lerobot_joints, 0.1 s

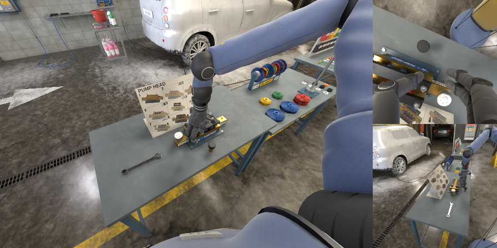R joints 114 42 -121 132 -67 4 50, 570 -201 128, 0 0 -100, -58 81 0, 50, tips 0 -37 177, 15 35 179, -15 36 178. Torso joints 720. Base. Head -15 46. Camera 134 -27 696, 67 -18 -72, -26 -97 0
{"j1.pos": 114.4, "j2.pos": 41.8, "j3.pos": -121.3, "j4.pos": 131.7, "j5.pos": -67.4, "j6.pos": 3.7, "j7.pos": 50.2, "grip.pos": 33, "thumb_x.pos": 0.0, "thumb_y.pos": -37.2, "thumb_z.pos": 176.7, "index_x.pos": 15.2, "index_y.pos": 35.5, "index_z.pos": 178.5, "middle_x.pos": -15.2, "middle_y.pos": 35.5, "middle_z.pos": 178.3, "t1.pos": 719.9, "forward.pos": 0.0, "left.pos": 0.0, "turn_left.pos": 0.0, "pan.pos": -14.9, "tilt.pos": 46.1}

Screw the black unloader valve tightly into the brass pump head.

{"j1.pos": 115.8, "j2.pos": 43.7, "j3.pos": -122.8, "j4.pos": 133.2, "j5.pos": -67.5, "j6.pos": 3.6, "j7.pos": 27.1, "grip.pos": 33, "thumb_x.pos": 0.0, "thumb_y.pos": -36.9, "thumb_z.pos": 177.1, "index_x.pos": 15.2, "index_y.pos": 35.3, "index_z.pos": 178.6, "middle_x.pos": -15.2, "middle_y.pos": 35.3, "middle_z.pos": 178.8, "t1.pos": 719.0, "forward.pos": 0.0, "left.pos": 0.0, "turn_left.pos": 0.0, "pan.pos": -15.0, "tilt.pos": 46.1}
